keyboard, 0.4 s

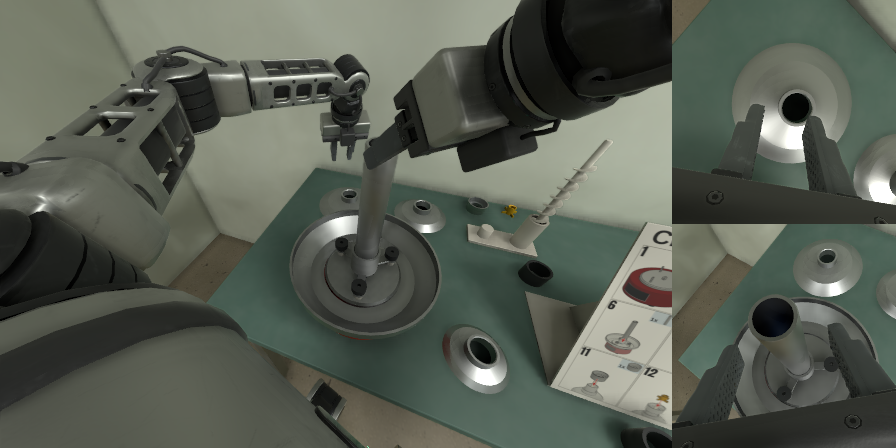R 76 119 236, -31 71 64, 91 1 43, 68. L 15 303 573, -5 94 34, 99 -1 17, 32. Base. Head 35 45. Camera 494, 0 71 71, 100 0 0

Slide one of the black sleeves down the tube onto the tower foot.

R> d70 f23 s44
